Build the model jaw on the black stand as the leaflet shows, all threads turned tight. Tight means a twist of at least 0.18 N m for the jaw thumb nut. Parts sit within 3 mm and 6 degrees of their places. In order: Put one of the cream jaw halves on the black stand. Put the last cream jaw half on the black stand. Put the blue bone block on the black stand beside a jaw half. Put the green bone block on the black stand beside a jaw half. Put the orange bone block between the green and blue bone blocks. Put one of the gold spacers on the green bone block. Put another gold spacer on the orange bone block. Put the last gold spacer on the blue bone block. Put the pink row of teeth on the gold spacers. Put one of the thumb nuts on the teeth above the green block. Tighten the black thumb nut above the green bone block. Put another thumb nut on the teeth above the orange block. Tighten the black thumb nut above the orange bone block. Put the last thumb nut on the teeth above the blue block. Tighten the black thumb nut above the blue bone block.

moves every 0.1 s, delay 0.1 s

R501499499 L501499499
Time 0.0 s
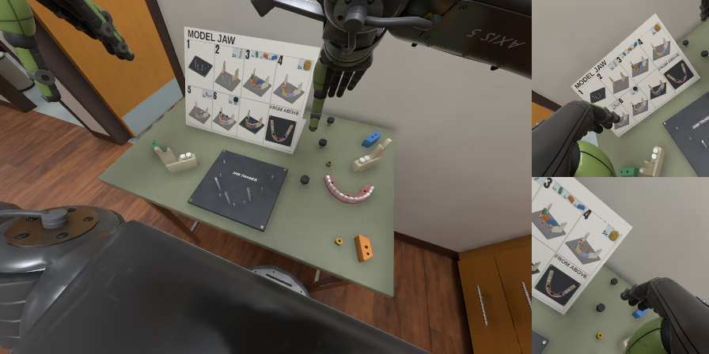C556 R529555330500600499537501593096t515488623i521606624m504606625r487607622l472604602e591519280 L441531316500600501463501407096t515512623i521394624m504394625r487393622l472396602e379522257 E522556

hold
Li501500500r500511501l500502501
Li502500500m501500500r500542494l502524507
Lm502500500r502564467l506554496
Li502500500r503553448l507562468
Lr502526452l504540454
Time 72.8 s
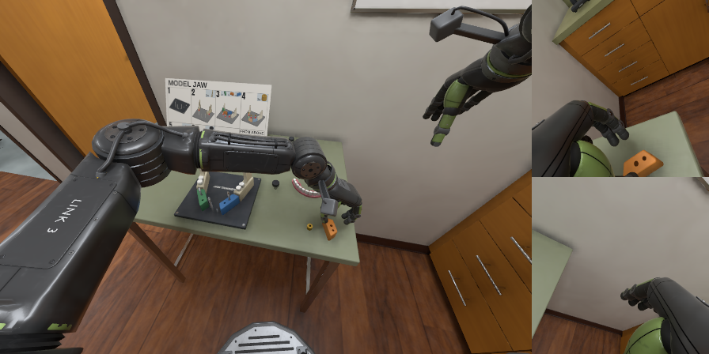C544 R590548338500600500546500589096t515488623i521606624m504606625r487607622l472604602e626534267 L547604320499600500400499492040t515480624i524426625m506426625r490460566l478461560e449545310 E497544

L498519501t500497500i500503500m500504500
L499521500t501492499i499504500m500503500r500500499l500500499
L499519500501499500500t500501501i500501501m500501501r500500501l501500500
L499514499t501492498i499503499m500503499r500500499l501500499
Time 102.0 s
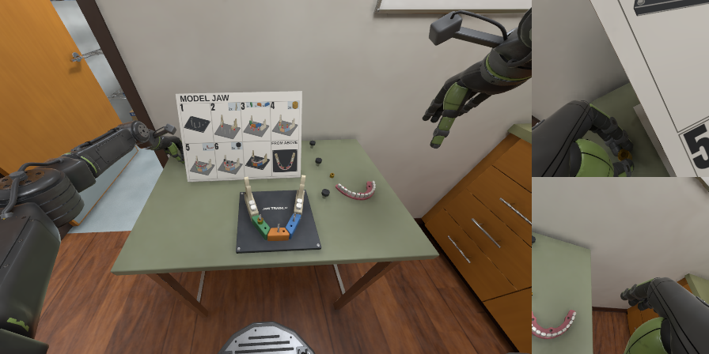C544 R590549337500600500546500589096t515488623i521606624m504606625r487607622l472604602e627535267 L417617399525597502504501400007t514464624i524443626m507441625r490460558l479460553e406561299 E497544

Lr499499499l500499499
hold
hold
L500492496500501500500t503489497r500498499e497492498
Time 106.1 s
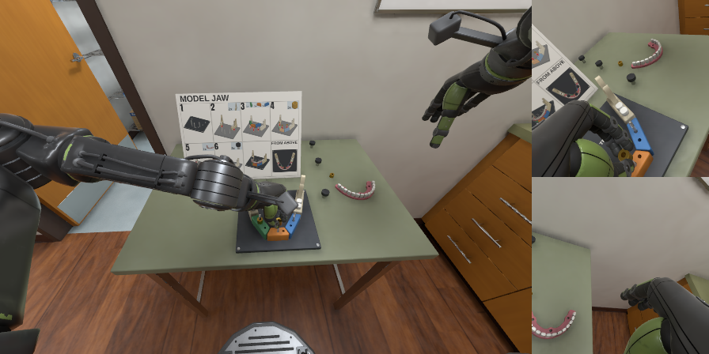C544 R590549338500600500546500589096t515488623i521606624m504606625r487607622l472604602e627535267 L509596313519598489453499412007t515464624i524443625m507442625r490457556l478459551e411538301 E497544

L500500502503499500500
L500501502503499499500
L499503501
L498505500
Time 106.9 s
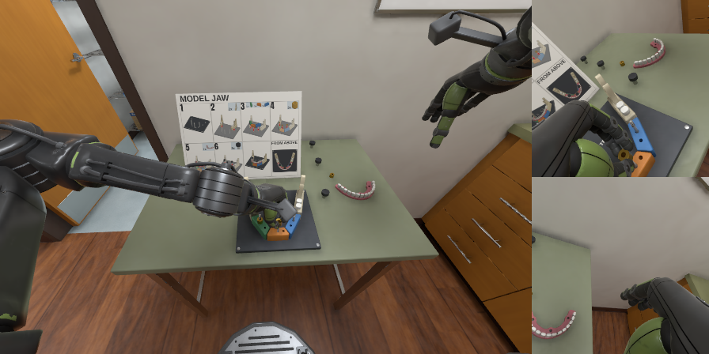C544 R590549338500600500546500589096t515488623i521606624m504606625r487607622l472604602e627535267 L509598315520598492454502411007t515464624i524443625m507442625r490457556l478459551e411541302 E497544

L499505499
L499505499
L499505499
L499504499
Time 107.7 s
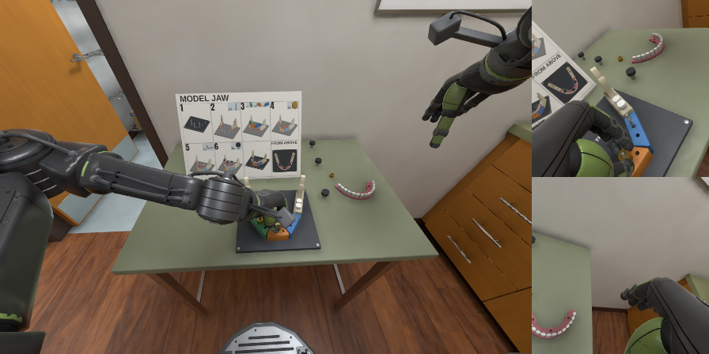C544 R590549338500600500546500589096t515488623i521606624m504606625r487607622l472604602e627535267 L509604315520598492454503411007t515464624i524443625m507442625r490457556l478459551e412544302 E497544

L499505499
L499504499
L499504499
L499505499
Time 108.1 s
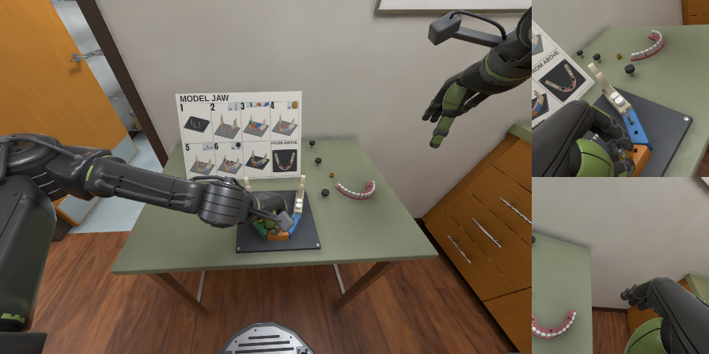C544 R590549338500600500546500589096t515488623i521606624m504606625r487607622l472604602e627535267 L509606315520598493454503411007t516464624i524443625m507442625r490457556l478459551e412546303 E497544

L499505499
L499503499
L499502499t502488496i498507497m499506497
Lt502486495i498508497
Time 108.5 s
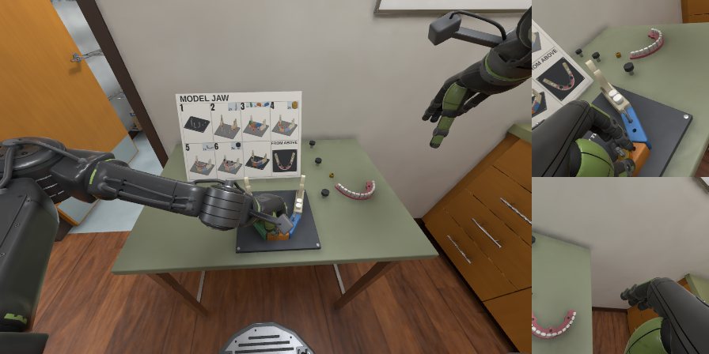C544 R590549338500600500546500589096t515488623i521606624m504606625r487607622l472604602e627535267 L509608315520598493454503411007t516464624i524443625m507442625r490457556l478459551e412548303 E497544

L499499499t502485495i498509497m499507497
Lm500507497
hold
hold
hold
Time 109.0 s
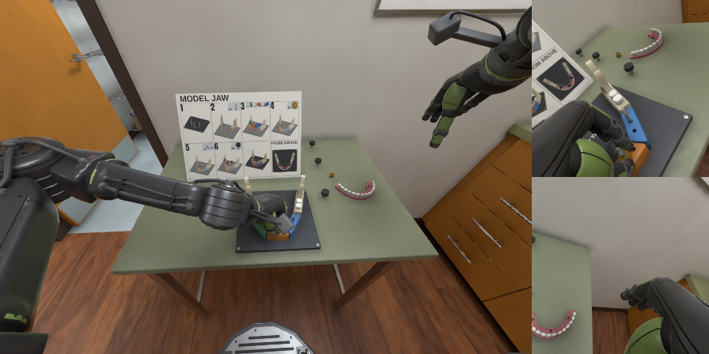C544 R590549338500600500546500589096t515488623i521606624m504606625r487607622l472604602e627535267 L509608315520598493454503411006t515464624i524444625m506442625r490457556l478459551e412548303 E497544

hold
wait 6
Ri501500500m501500500r500484501l500495502
Ri502500500r500456492l502471507
Rm502500500r502437465l506442492
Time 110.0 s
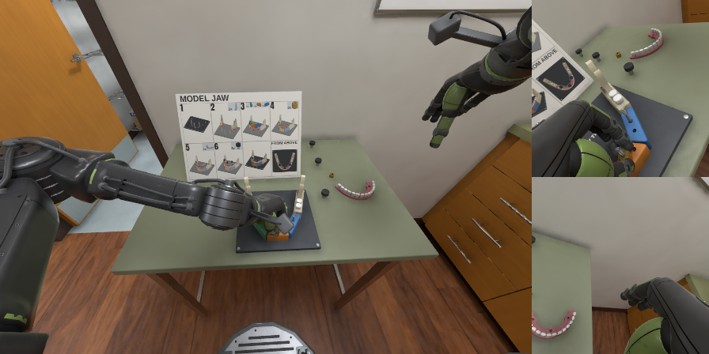C544 R590549338500600500546500589096t515488623i521606624m504606625r487606622l472604602e627535267 L509608315520598493454503411006t515464624i524444625m506442625r490457556l478459551e412548303 E497544

Ri502500500r503450448l507440464
Rr503476456l505464455
Rr501496478l501491465
hold
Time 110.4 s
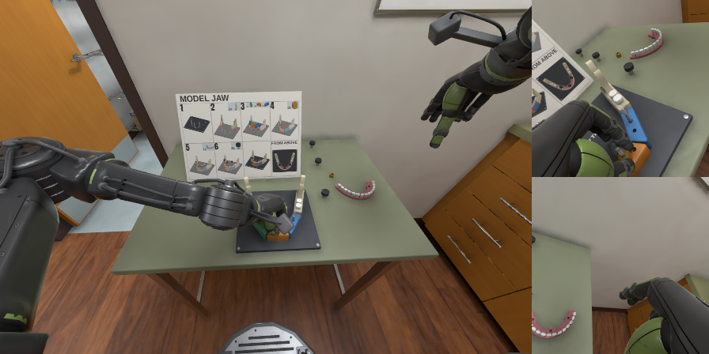C544 R590549338500600500546500589096t515488623i524605624m506606625r490539575l479538575e627535267 L509608315520598493454503411006t515464624i524444625m506442625r490457556l478459551e412548303 E497544

Rt500503501i500496501m500496500r500501496l501501494 Lt501487496i498508497m500506498
R496505503t500512501i500485501m500488500 Lt500495499i499503499m500502499
R493512508m500488500 L499499499t500501500i500499500m500499500
R490519512t500513500i500489500m500488500r500500499 Lt501503500i500497500m500497500
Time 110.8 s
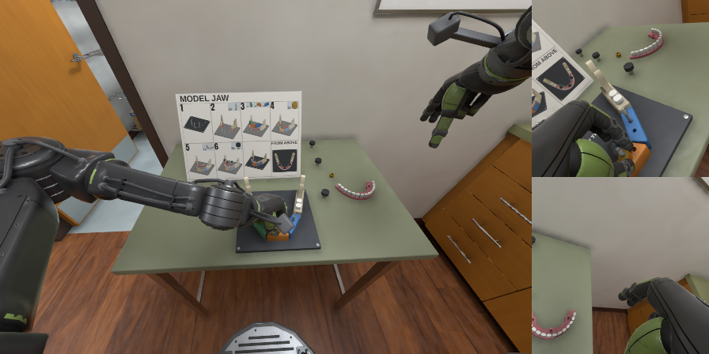C544 R590550338500600500546500589096t515489623i524603625m506604625r490540568l479539561e627535268 L509607315520598493454503411007t515464624i524444625m506442625r490457556l478459551e412548303 E497544

R488523515t500511500i500490500m500488500 L499498499t501504500i500495500m500495500
R488525516t500513500i500488500m500488500 L499491499t500508500i500490500m500491500r500502504l500501501
R488525516t500514500i500489500m500488500 L498481499t500503500i500495500m500496500r500501504l501502505
R488525515t500512500i500489500m500488500 L487472500500496501500t500512500i500487500m500488501r500502507l500501504
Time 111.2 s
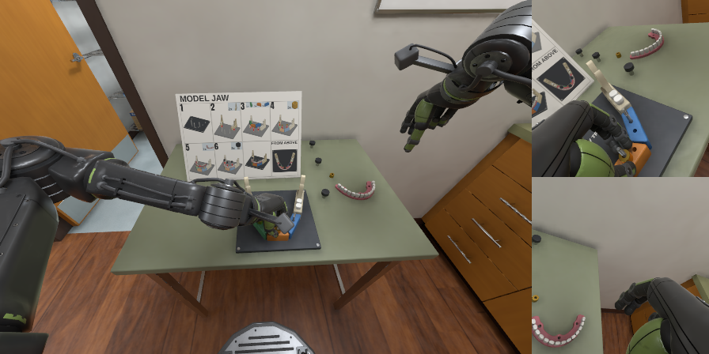C544 R586560345500600500546500589063t515507624i524584626m506586625r490540567l479539560e625537271 L509606315520598492454502411017t515469625i524438626m506436625r490457556l478459551e412547303 E497544

R488525515t500510500i500489500m500488500 L470467502500491503500t500509500i500491500m500492501l500501503
R487525516t500509500i500494500m500495500 L454465505499487504500m500493500r500500503l500500502e467472475
R486525516t500502500i500496500m500495500 L443468507498484505500r500500502e461476468
R487525516500500500500t500503500m500497500 L438469507498483505500r500500502l501500502e460483463
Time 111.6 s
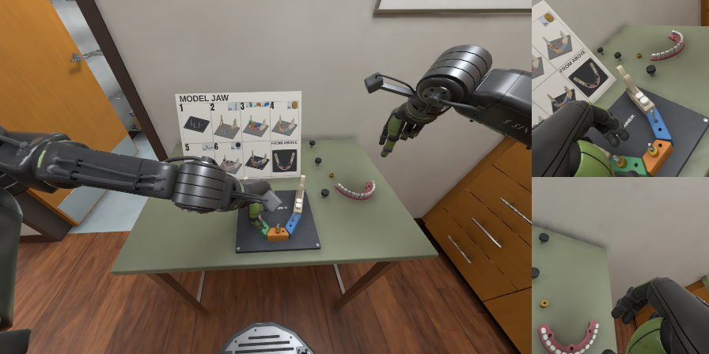C544 R581572352500600500546500589036t515521624i524571626m506573625r490540567l479539560e622539277 L497593316517598494465501406038t515479625i524426626m506426626r490459563l478460556e403537296 E497544

R488525516i500497499m500498499 L437469507499482505500e464487461
R489525516t501513497i499492498m500494498r500500498l500500498 L437469508499482505500r500500502l500500502e467490459
R489525516t500503500i500498500m500498500r500500499l499500500 L437469508499482505500r500501501l500500502e471494460
R489525516t501511498i499496499m500494499r500500498l500500499 L437469508500482505500r500501501e475498462
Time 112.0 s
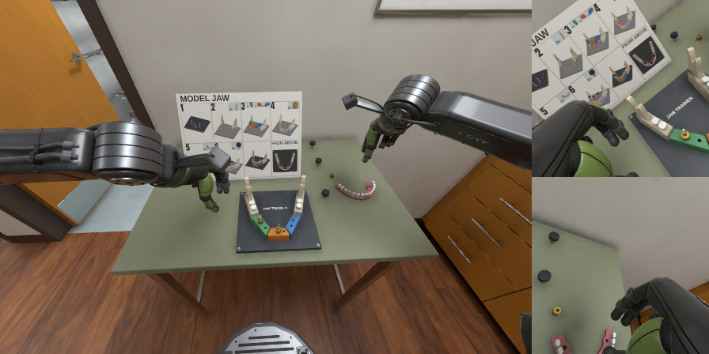C544 R576583360500600499546500589029t515525624i524567625m506570625r490540566l479539559e619542284 L470580319512599496491498400040t515481625i524426626m506426625r490459565l479460558e387531279 E497544

R488524516t499495501i500504501m500502501r500500501l500500501 L437469508500482505500e480501466
R488526516500501500500 L437470508500482505500e484502469
R488526516i501504501 L437469508500481505500
R489526516 L436469508500481505500
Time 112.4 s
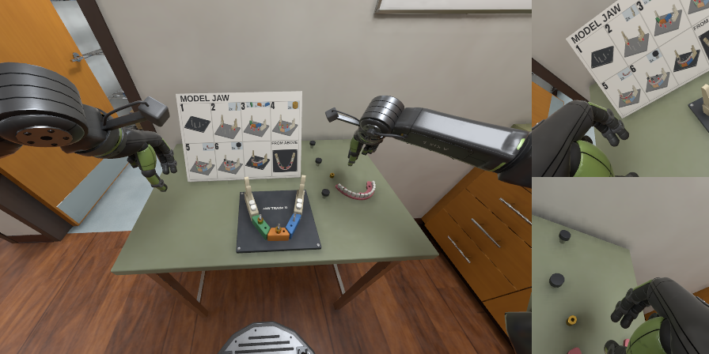C544 R571595367500600499547501588025t515528624i523567625m506568625r490540566l479539559e614545291 L443567323507600499518498402040t515481625i524426626m506426625r490460566l478461559e377531263 E497544

R489524516 L437469508501482505500
R491521514 L442471507501483504500
R493517510 L448474506501485504500
R496510505 L461480505501488504500e499497495
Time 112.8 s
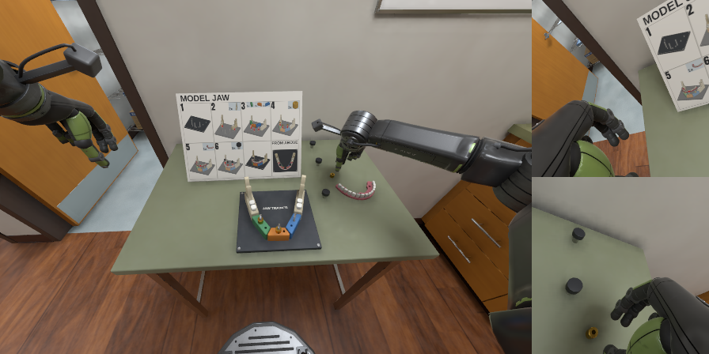C544 R567606374501600499547501588029t515525624i524569625m506569625r490540566l479539559e608550297 L417554326503600501544499410040t515481625i524426626m506426625r490460566l478461559e374533255 E497544

R499503502 L474486503501492503500e500495496
L487492501501496502500e501496499
hold
hold
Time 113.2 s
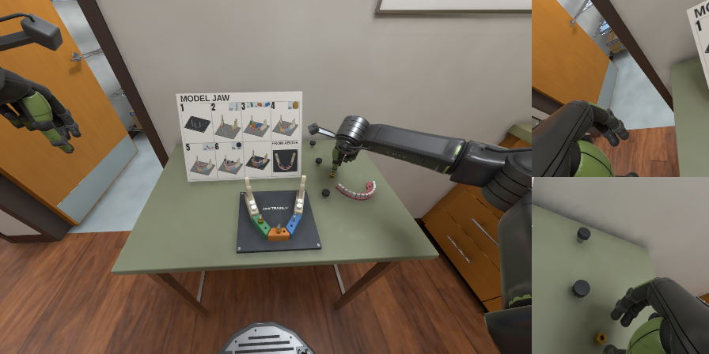C544 R565609376501600499547500588029t515525624i524569625m506569625r490540566l479539559e606551298 L404548328499600502555502416040t515481625i524426626m506426625r490460566l478461559e373532253 E497544

hold
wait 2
L502499499
hold
L502498499
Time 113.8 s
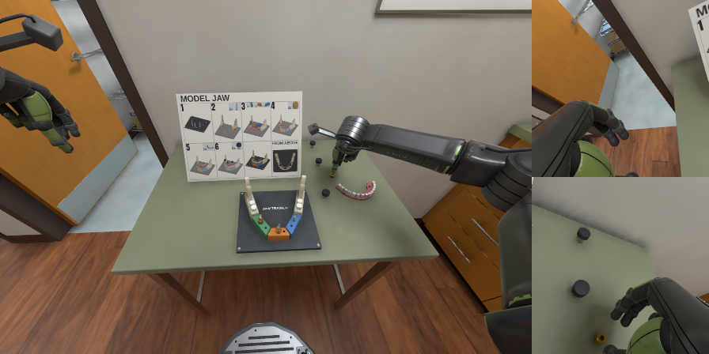C544 R565609376501600499547500588029t515525624i524569625m506569625r490540566l479539559e606551298 L404548328499600502555502416040t515481625i524426626m506426625r490460566l478461559e373532253 E497544

hold
hold
R500509499t500502500i500497500m500497500
R500519499t501504500i500498500m500498500r500500499
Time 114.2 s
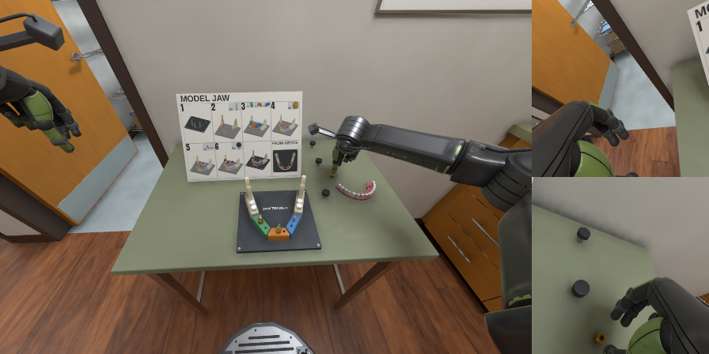C544 R565609376501600499547500588029t515525624i524569625m506569625r490540566l479539559e606551298 L404548328499600502555502416040t515481625i524426626m506426625r490460566l478461559e373532253 E497544

R500523499t500502500i500498500m500498500r499500500
R500520500t500506499i499497499m500498499r500500499
R501513499500500501500t500499500i500499500m501500500r499500500
Rt500499500r500501500
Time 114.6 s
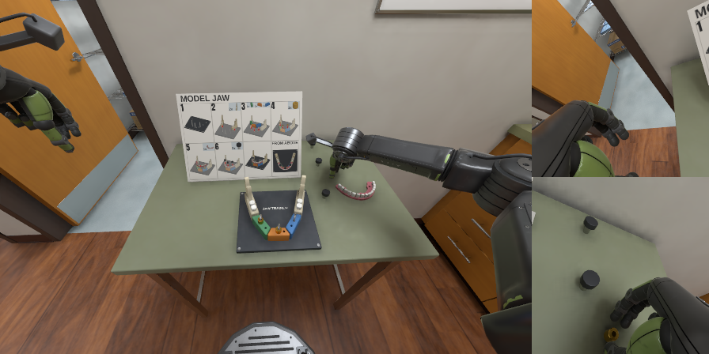C544 R565618376501600499547501588024t515528624i524566625m506567625r490540566l479539559e605555299 L404548328499600502555502416040t515481625i524426626m506426625r490460566l478461559e373532253 E497544

Rm500500501r500500501
Rt500503500i500495500m500496500
hold
Ri500495500m500495500
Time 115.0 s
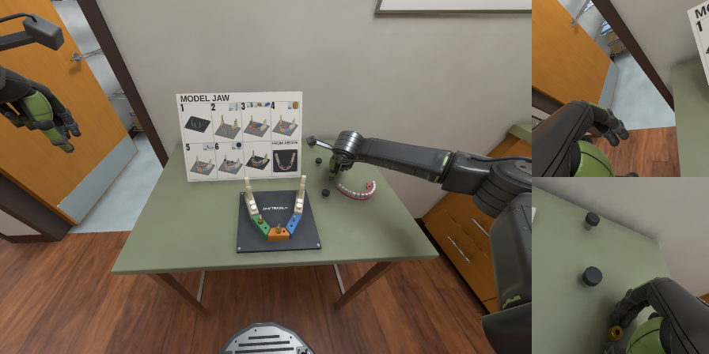C544 R565619376500600499547501588024t515527624i524566625m506567625r490540566l479539559e605556299 L404548328499600502555502416040t515481625i524426626m506426625r490460566l478461559e373532253 E497544

Rt500503500i500495500m500495500
Ri500495500
Rt500503501m500495500
Rt500503501
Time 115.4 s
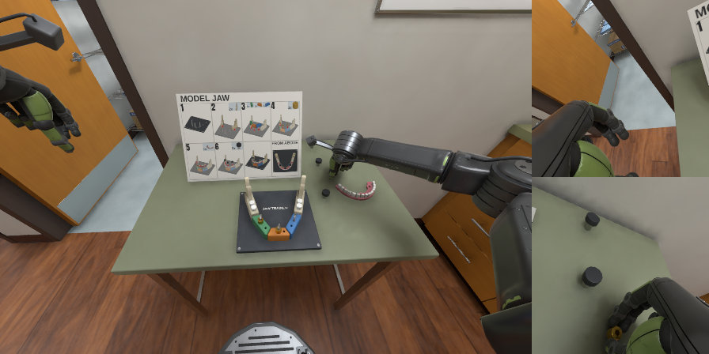C544 R565619376500600499547501588013t515532624i524559626m506560625r490540567l479539559e605556299 L404548328499600502555502416040t515481625i524426626m506426625r490460566l478461559e373532253 E497544

R500499499t500500499m500499500r500500499
Rt501506497i499496498m500498498r500500498l500500499
Rt501513495i499493497m499495497r500500497l500500497
Rt501516495i498492497m499493496r500500497l501500497
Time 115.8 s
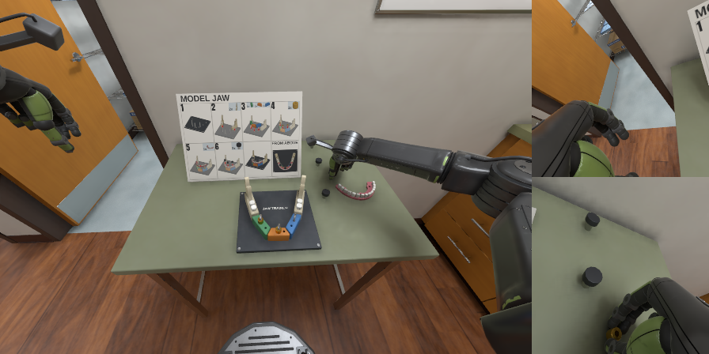C544 R565619376500600499547501588010t515532624i524556625m507558625r490540566l479539559e605556299 L404548328499600502555502416040t515481625i524426626m506426625r490460566l478461559e373532253 E497544

Rr500500497
Rr500500497l501501498
Rt502513496i498492497r500500497l501500498
Rr500500497l500500498
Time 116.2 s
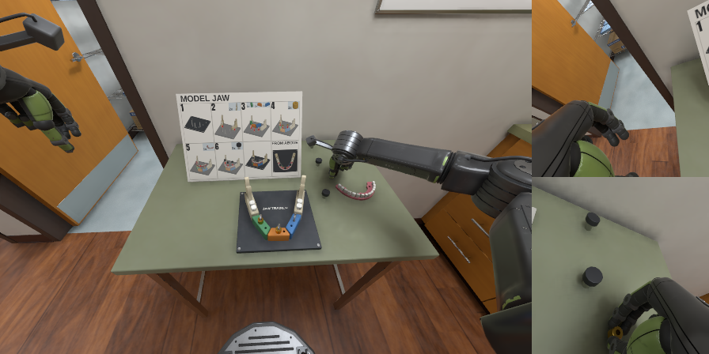C544 R565619376500600499547501588007t515535623i523556625m506557624r490540562l479540556e605556299 L404548328499600502555502416040t515481625i524426626m506426625r490460566l478461559e373532253 E497544

R501497499r500500497l500500498
R500490499
R499480497500501500500r500501497l500501498e501489501
R495470486500507500500e500484500
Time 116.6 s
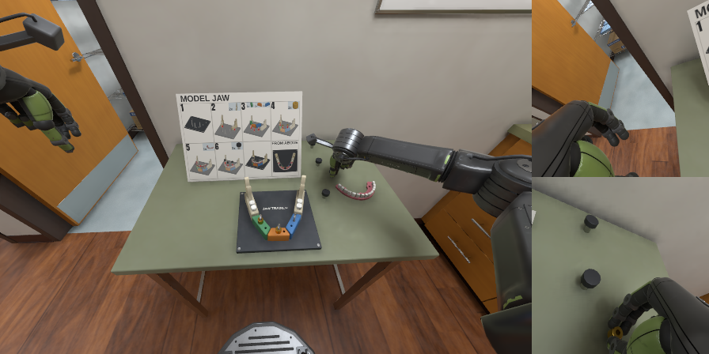C544 R565617376500600499547501588007t515535623i523556625m506557624r490540559l479540553e605555299 L404548328499600502555502416040t515481625i524426626m506426625r490460566l478461559e373532253 E497544

R489464474500514500500e498482501 L500499498
R481469458500523500500m500494498r500501499l500501499
R475477446500530499500
R472480442500533499500e478484514
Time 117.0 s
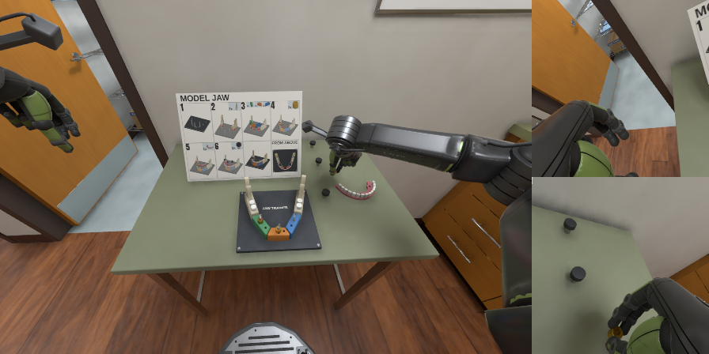C544 R560605366499600499564501577007t515535623i523556625m506557624r490541557l478541552e605548299 L404548328499600502555502416040t515481625i524426626m506426625r490460566l478461559e373532253 E497544

R470482442500533500500r499501499e471471515
R467481443500534500500e461460515
R464481446499535499500e454457513
R457481452499535499500e444455510
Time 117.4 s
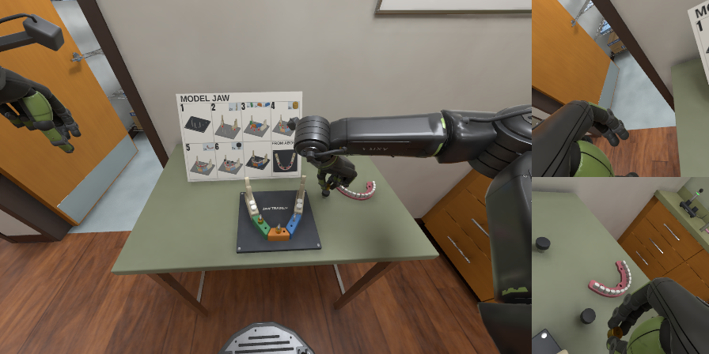C544 R545596339500600501595499532007t515535623i523556625m506557625r490542556l478542551e593537305 L404548328499600502555502416040t515481625i524426626m506426625r490460566l478461559e373532253 E497544

R452483460499534500500e439455504
R453494469499530500500e440466501
R461506478499524500500e452487503
R477514488500514501500e472503505
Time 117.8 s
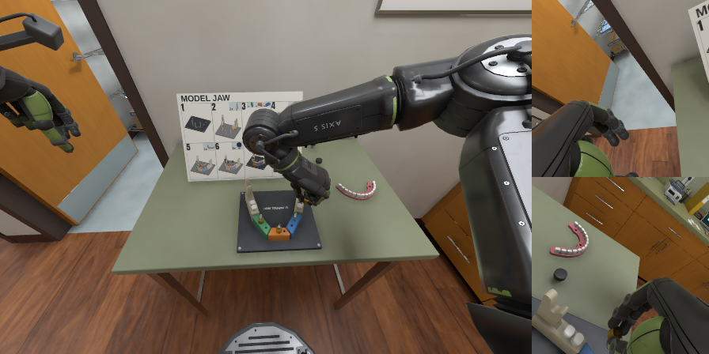C544 R526592324502600501599498486007t515535623i523556625m506557625r490542556l478542551e570519307 L404548328499600502555502416040t515481625i524426626m506426625r490460566l478461559e374532253 E497544

R492517495500506501500
R500511499
R501504499
hold
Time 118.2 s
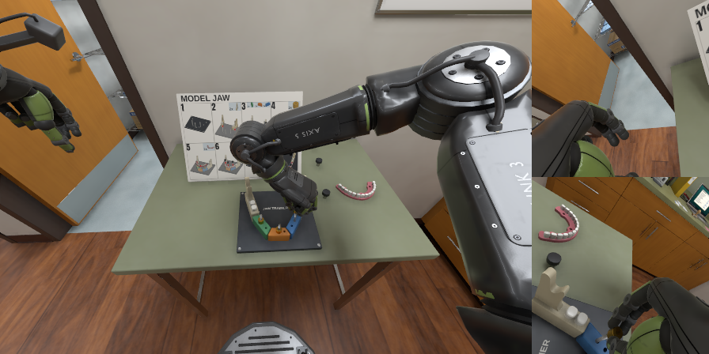C544 R522597322502600501597499477007t515535623i523556625m506557625r490542556l478542551e562521309 L405548328498600502555502416040t515481625i524426626m506426625r490460566l478461559e374532253 E497544

hold
hold
hold
hold
R502500500500500499500
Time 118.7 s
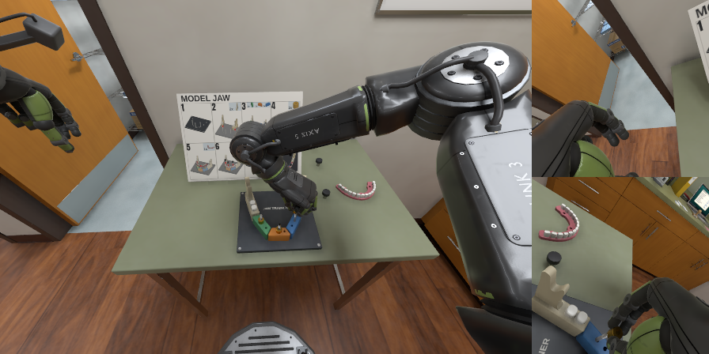C544 R522597322501600501597499477007t515535623i523556625m506557625r490542556l478542551e562521309 L404548328499600502555502416040t515481625i524426626m506426625r490460566l478461559e374532253 E497544

R501501500500500498500
R501503500
R501504499
R501504499
